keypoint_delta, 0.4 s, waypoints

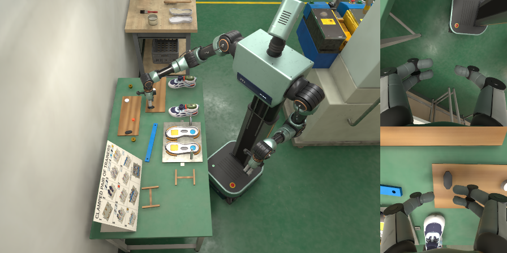R -245 1397 1089, 0 100 0, -9 0 100, 32, tips 0 -25 129, 12 24 130, -12 24 131. L 367 1300 562, 0 100 0, 75 0 66, 36, tips 0 28 129, 12 -26 130, -12 -26 130. Base. Camera 2323, 2 84 54, 100 -2 0

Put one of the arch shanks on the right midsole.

R494500511500500504501499495t500500501i500501500m500500499 L500500500497500497504500503t500501499i500500500m500500500 B500500500
